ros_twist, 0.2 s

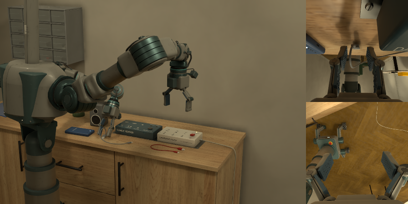R 379 -397 272, 0 0 -100, 0 -100 0, 96. L 432 102 24, -56 -18 -81, 30 -96 0, 41. Base. Camera -878 -1435 785, 70 65 -29, 68 -73 0

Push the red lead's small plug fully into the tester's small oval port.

right_twist: {linear: {x: 0.000, y: 0.000, z: 0.000}, angular: {x: 0.00, y: 0.00, z: 0.00}}
right_gripper: {position: 0.096}
left_twist: {linear: {x: 0.000, y: 0.000, z: 0.000}, angular: {x: 0.00, y: 0.00, z: 0.00}}
left_gripper: {position: 0.041}
cmd_vel: {linear: {x: 0.000, y: 0.000}, angular: {z: 0.00}}
